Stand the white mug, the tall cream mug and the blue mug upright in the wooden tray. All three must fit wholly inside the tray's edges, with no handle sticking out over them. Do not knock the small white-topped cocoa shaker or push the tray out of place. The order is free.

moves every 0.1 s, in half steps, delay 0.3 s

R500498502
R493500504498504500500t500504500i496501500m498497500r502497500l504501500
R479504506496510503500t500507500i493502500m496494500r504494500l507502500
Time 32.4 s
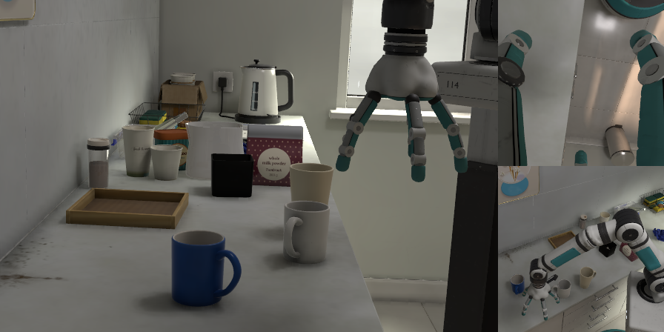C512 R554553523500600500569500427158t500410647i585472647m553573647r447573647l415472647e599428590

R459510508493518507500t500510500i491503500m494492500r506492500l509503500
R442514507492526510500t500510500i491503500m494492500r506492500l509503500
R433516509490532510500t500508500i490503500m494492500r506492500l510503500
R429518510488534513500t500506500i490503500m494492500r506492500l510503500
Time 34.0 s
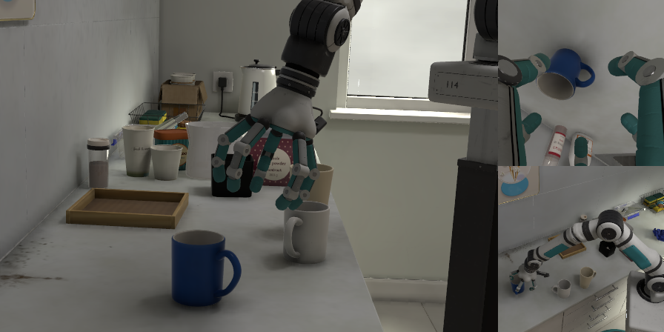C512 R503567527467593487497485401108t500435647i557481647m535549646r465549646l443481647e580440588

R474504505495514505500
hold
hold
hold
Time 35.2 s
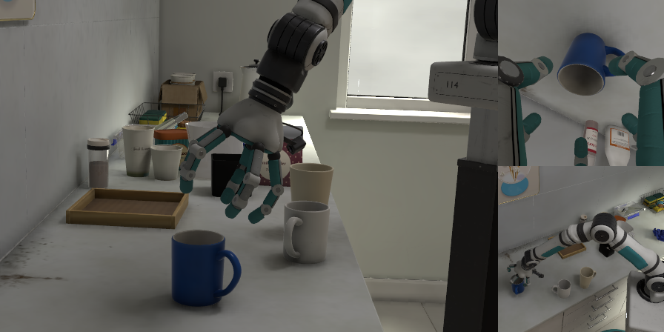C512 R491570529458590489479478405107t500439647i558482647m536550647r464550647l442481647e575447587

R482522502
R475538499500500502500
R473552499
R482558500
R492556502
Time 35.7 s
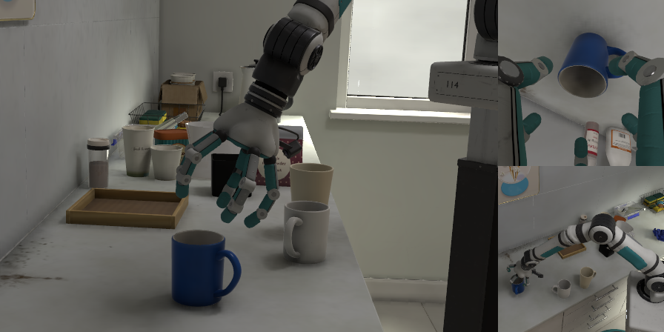C512 R489573528458590489479478405107t500439647i558482647m536550647r464550647l442481647e573449586

R498544502
R501534504
R500526502
R500522502500498500500
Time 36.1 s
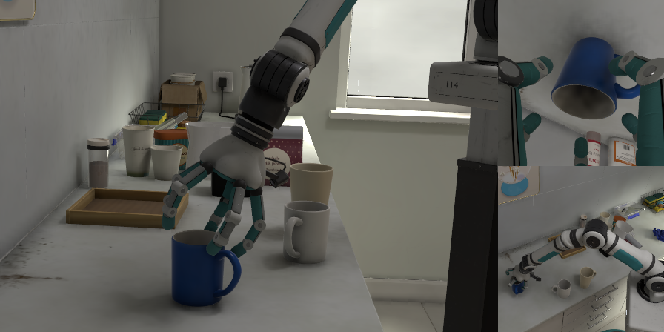C512 R485585528457590489479479405107t500439647i558482647m536550647r464550647l442482647e568459583

R500512502
hold
hold
Rt500501500i499500500m499499500r501499500l501500500
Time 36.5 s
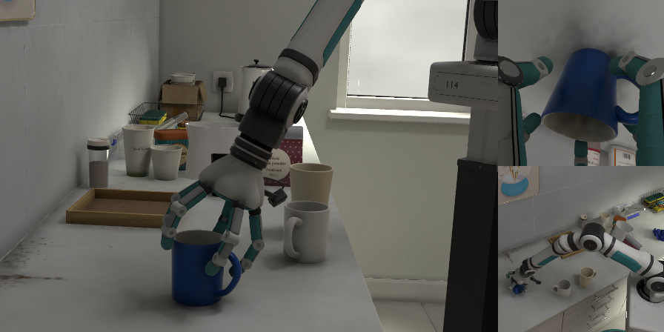C512 R484592528457590489480479404107t500439647i558482647m536550647r464550647l442482647e567464582

Rt500504500i495501500m497496500r503496500l505501500
Rt500508500i492502500m495493500r505493500l508502500
Rt500510500i490503500m494491500r506491500l510503500
Rt500511500i489504500m493491500r507491500l511504500
Rt500511500i489504500m493490500r507490500l511504500
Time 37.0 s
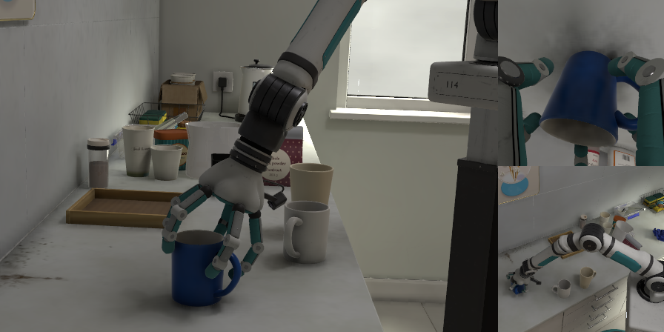C512 R485593528457590489480479404101t500441647i555482647m534548647r466548647l445482647e566464582

Ri497501500m493491500r500501500l510503500
Rt500506500i501500500m499499500l500500499
Rt500506498i491503498m496494498r506493498l508503498
Rt500516494i476508492m487481492r516478493l523508492
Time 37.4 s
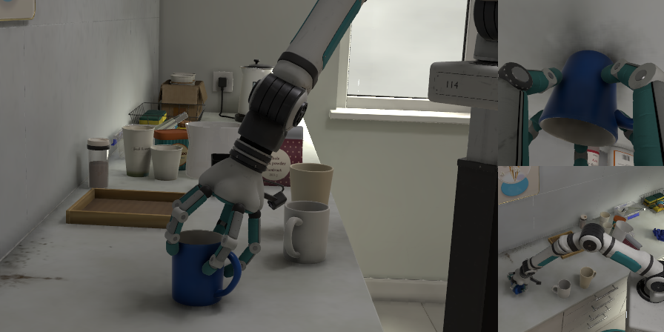C512 R485592528457590489480479404079t500455647i547484647m527538647r470541647l456485647e566464582

Rt500525490i463512485m478469485r523468486l536512485
Rt500528489i460513483m476467482r525466483l538513482
Rt500527489i461513483
Rr523467484l536513483
hold
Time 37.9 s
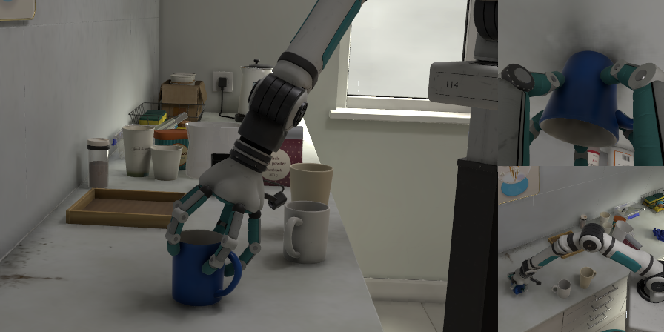C512 R485593528457590489480479404075t500458646i545485646m527537646r471540646l458486646e566464582

hold
R497478507
R493458516
R480448543
R467452572
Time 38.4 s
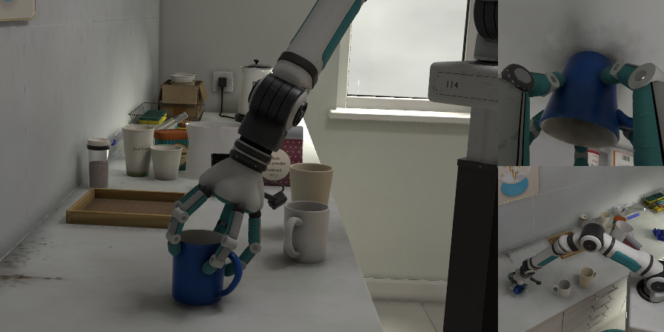C512 R485592528458590489480479404074t500458646i545485646m527537646r472539646l458486646e566464582

R457464590
R454478597
R452488599500500498500
R452490599
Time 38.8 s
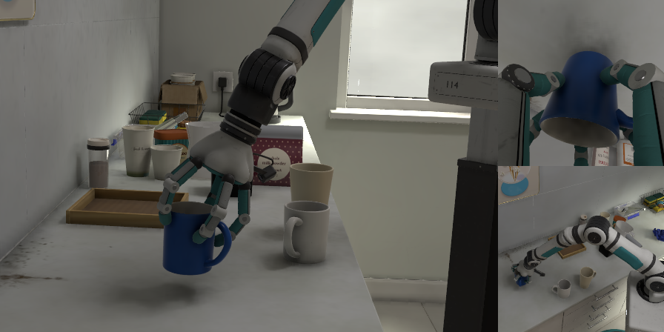C512 R479583539457590489480479404074t500458646i545485646m527537646r472539646l458486646e566457588

R452494599
R454496599502498500500
R452496599
R452496599i462514483l535514483
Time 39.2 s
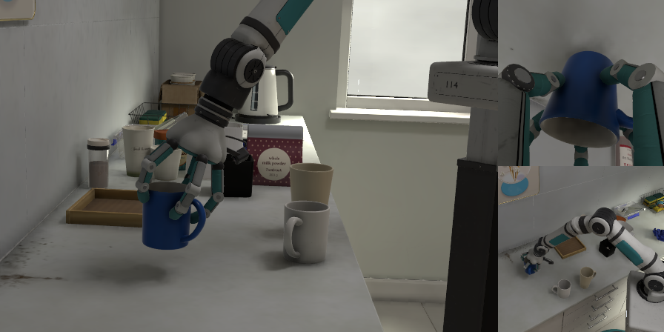C512 R469581560458590489480479404074t500458646i545485646m527537646r472539646l458486646e561453599

R454494599
R454494599
R454494599
R452496597500500500500
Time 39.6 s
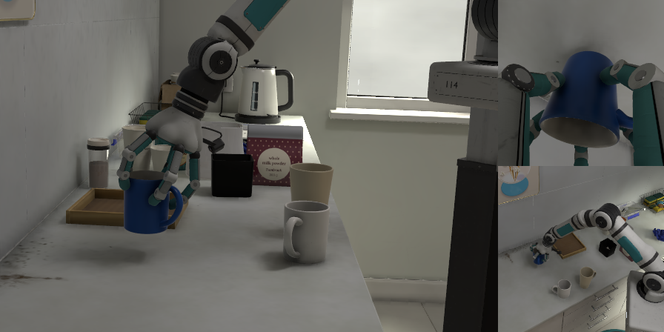C512 R458581581458590489481479404074t500458646i545485646m527537646r472539646l458486646e556454610

R452496597
R454494599502498500500
R456494598
R454494597500500500500
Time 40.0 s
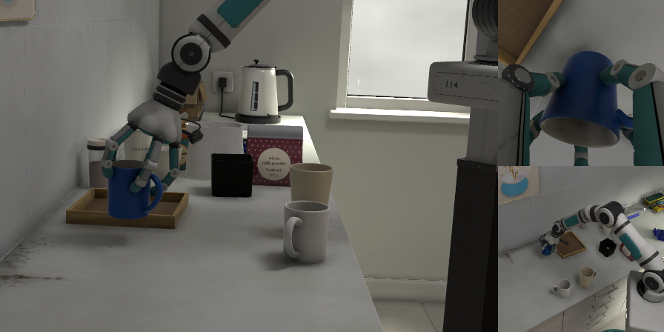C512 R447581603459590489481479404074t500458646i545485646m527537646r472539646l459486646e551457621

R455496594
R459496590500500500500
R469494571
R479494549
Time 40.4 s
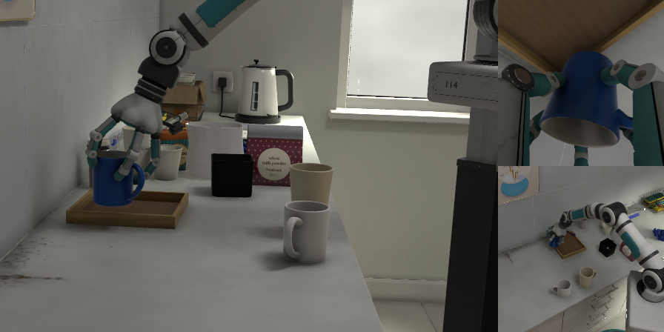C512 R437580624460591489482480404074t500458646i545485646m527537646r472539646l459486646e547464632

R491494524
hold
hold
Ri462515483m475467481l535515484
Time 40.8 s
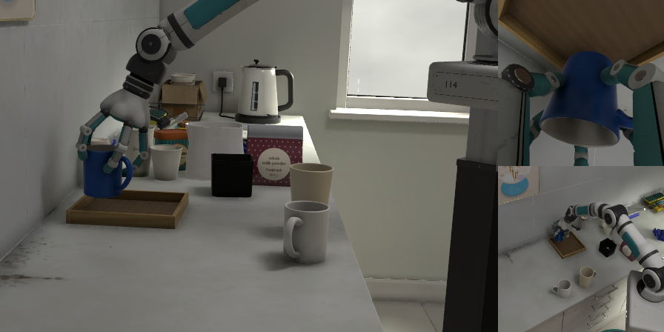C512 R430580638460591489482480404074t500458646i545485646m527537646r472539646l459486646e544472639

hold
hold
hold
R504494499
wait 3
R502508498500498498500
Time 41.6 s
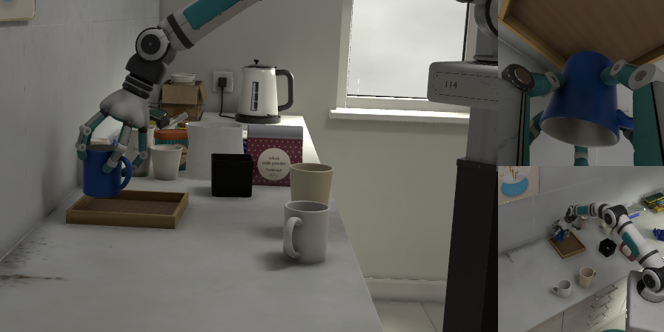C512 R430580638460591489482480404074t500458646i545485646m527537646r472539646l458486646e544472640

R502524498
R504538497500498498500
R504538499
R504528499
R502514502
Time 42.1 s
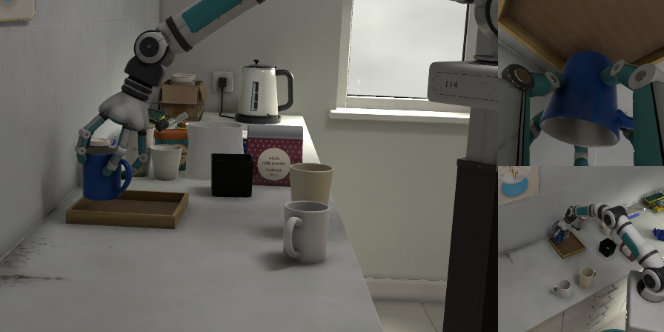C512 R430583638461591488482480404074t500458646i545486646m527537646r472539646l458486646e543475640

R504508501
R504506501
hold
hold
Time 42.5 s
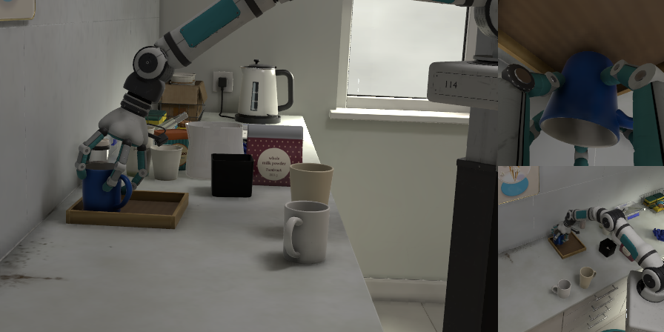C512 R430590637461591488483480404074t500458646i545486646m527537646r472539646l458486646e542480640

hold
R502498500t500514496i479508494m487482493r513482495l519508494
Rt500499500i499500500m500499500r500500501l501500500
Ri501500500m500501500l499500500
Rr500500499
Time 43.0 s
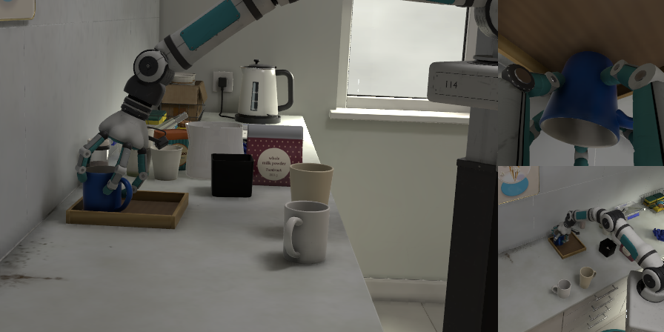C512 R430591637461591488483480404074t500458646i545485646m527537646r472539646l458486646e542481640

Rt500500499m499500500r500500499
Rt500499500i500500499m500501500l499500500
Rt500495500i504499500m502503500r498503500l496499500
Rt500491500i506498500m504505500r496505500l493498500
Rr496505500
Rt500496500i502499500m501502500r498502500l497499500
Ri499500500r500499500
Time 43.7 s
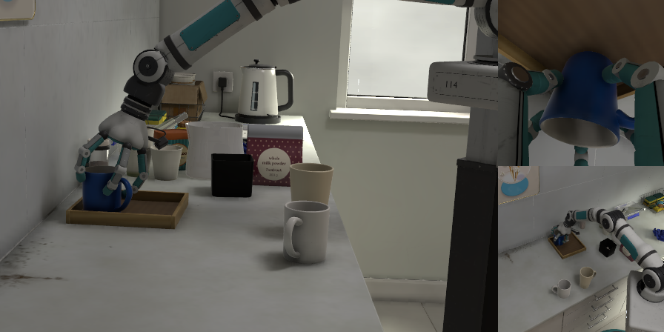C512 R430592637461591488483480404081t500454646i548484646m528540647r470542646l455485646e542481640

Ri497501500m500499500r501498500
Rr502497500
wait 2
R506476497t500497500i503499500m502503500r499502500l496499500
R511454494500500498500t500498500i502499500m501502500r499501500l498499500
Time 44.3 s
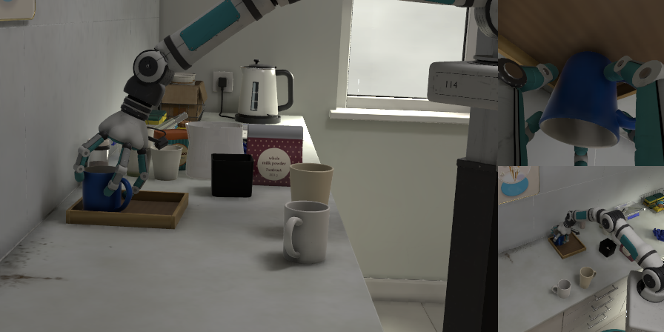C512 R430592637461591488483480404090t500447646i550484646m531543647r468543646l450484646e542481640

R533436483497502496500t500495500i505498500m503504500r497504500l495498500
R560434472495504495500t500495500i505498500m503504500r497505500l495498500
R580440462493504495500r497504500
R591456456493506493500i503499500
R595466453492508491500
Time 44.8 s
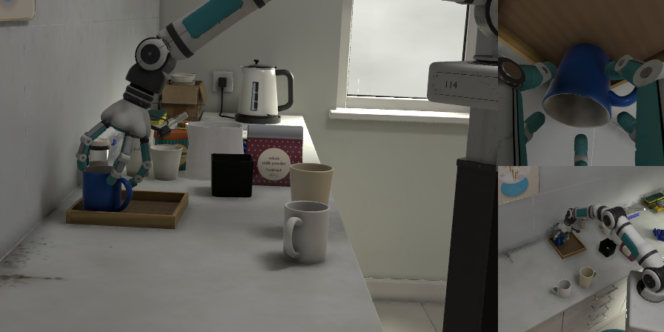C512 R433584636462592488482479404095t500444646i552483647m533545647r468545646l447483646e544473639

R597472452492506489500i501500500
R599476452492506489500
R598480450492506491500
R599480452490506492500
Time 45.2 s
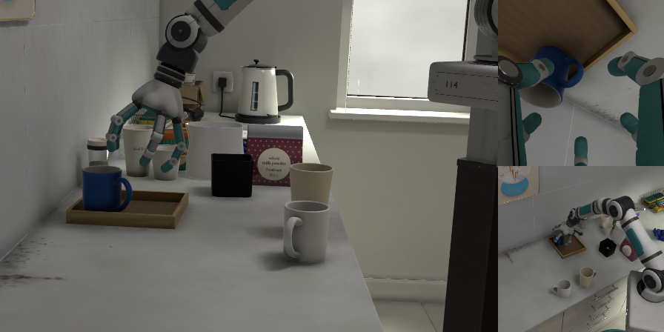C512 R451574627465592484476475406103t500441646i557481647m535548647r465548646l444481646e553452636

R599480452490506492500
R597478452492508491500
R597480452492508491500
R597480452490506490500
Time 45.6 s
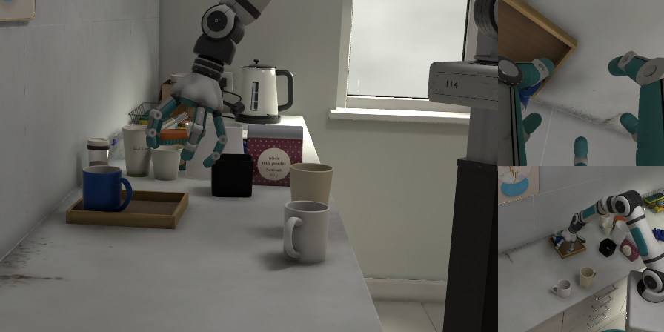C512 R472569616470593480470471409103t500441646i557481647m535548647r465548646l443481646e563439632

R599480452490506490500
R599480452492506491500
R597482452492506491500
R597488452490506492500
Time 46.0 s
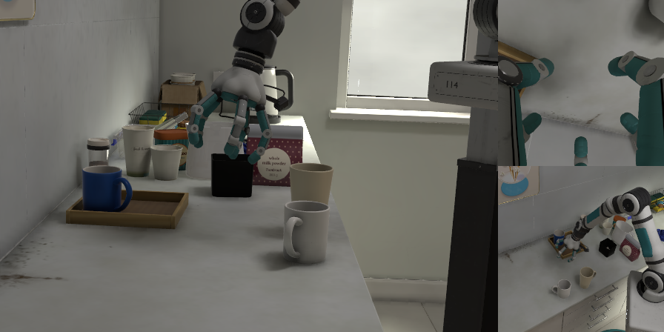C512 R493565605474594476463467413103t500441646i557481647m535548647r465548646l443481646e574429628

R597494452490506492500
R593508455492506491500
R582524461492506491500
R554538475
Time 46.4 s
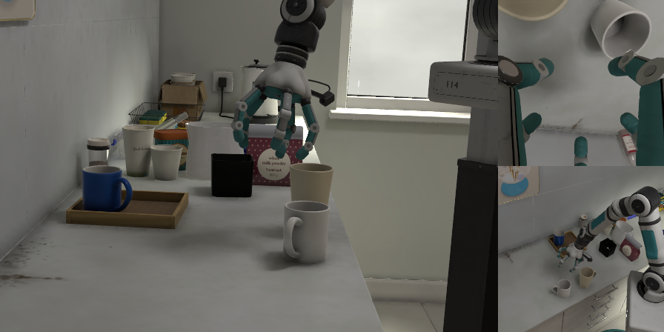C512 R514562595478593472457465417103t500441646i557481647m535548647r465548646l443481646e586421625

R525542491
R508528498498500498500
hold
hold
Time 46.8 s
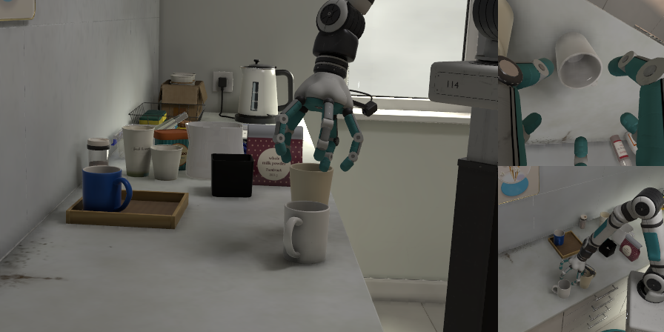C512 R531567586481593468452463421103t500441646i557481647m535548647r465548646l443481646e590420622

hold
hold
hold
R500500502
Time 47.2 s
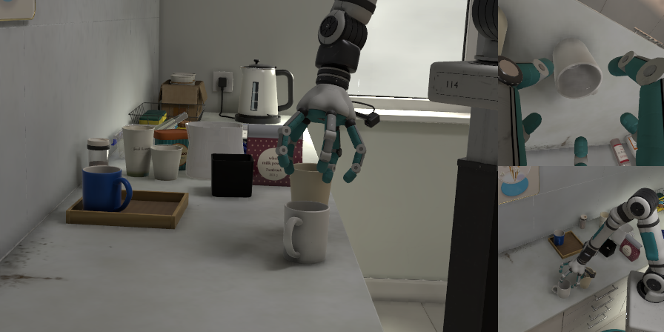C512 R532570586482593467451463421103t500441646i557481647m535548647r465548646l443481646e587421621

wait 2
R500498502
hold
R500500502
R497510494
R493524485
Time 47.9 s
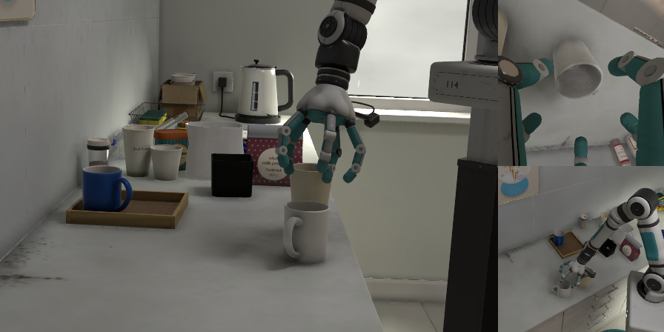C512 R532570586482593467451463421103t500441646i557481647m535548647r465548646l443481646e587421621

R490542480
R488552480
R493556487
R497554494
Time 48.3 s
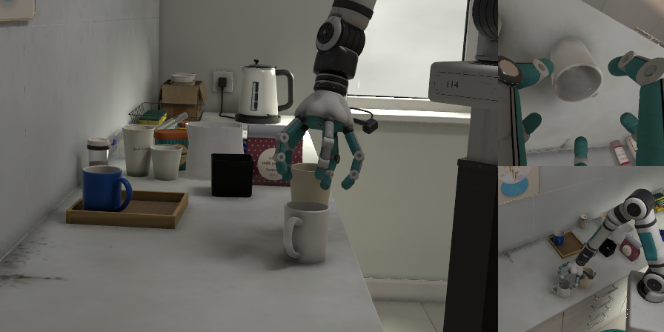C512 R530574583482593467451463421103t500441646i557481647m535548647r465548646l443481646e584423619

R500544500
R502534502
R500526502
R500522502
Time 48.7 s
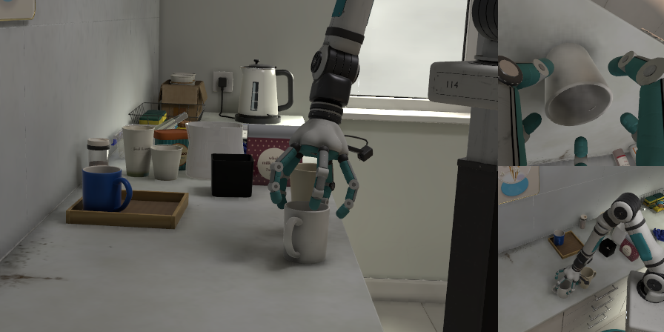C512 R529587581482593467451463421103t500441646i557481647m535548647r465548646l443481646e574432614

hold
R500502502
hold
Rt500502500i498501500m499499500r501499500l502501500
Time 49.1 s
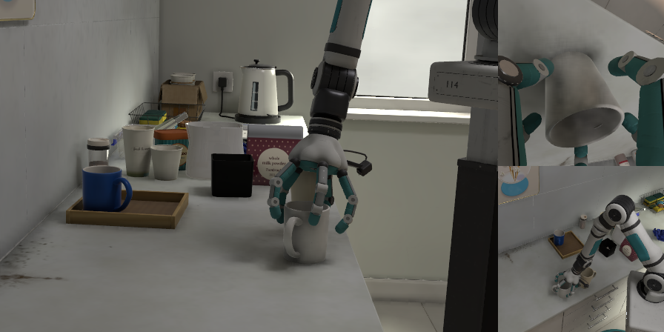C512 R529593581482593467451463421103t500441646i557481647m535548647r465548646l443481646e569437612

Rt500506500i495502500m497496500r503496500l505502500
Rt500509500i492503500m495493500r505493500l508503500
Rt500510500i490503500m493491500r507491500l510503500
Rt500511500i489503500m493491500r507490500l511504500
Ri489503500m493491500r507490500l511504500
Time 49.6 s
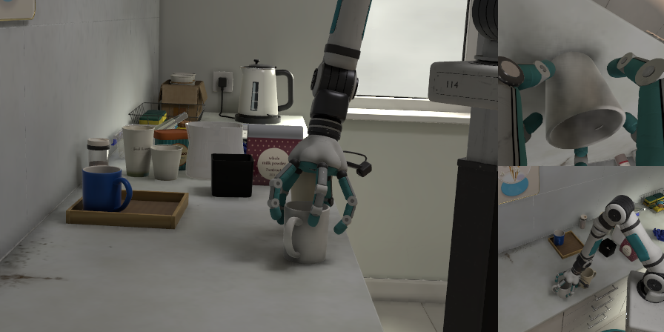C512 R529593581482593467451463421097t500444646i554483647m534546647r466546646l446482646e568437612

Rt500502499i497501499m498497499r502498499l503501499
Rt500512497i486505496m490485495r510487496l514504496
Rt500523493i473509489m481474488r518475489l527509489
Rt500528490i467511485m478469484r522470485l533511486
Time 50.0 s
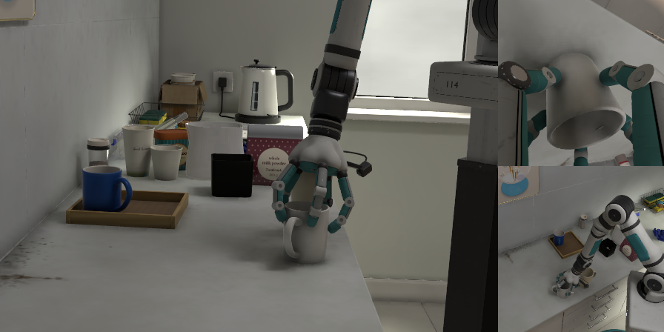C512 R529593581482593467451463421079t500452647i544486647m528539647r472538647l457486647e568437612

Ri468511486r521472485
Rm479471485
Rt500526491
hold
hold
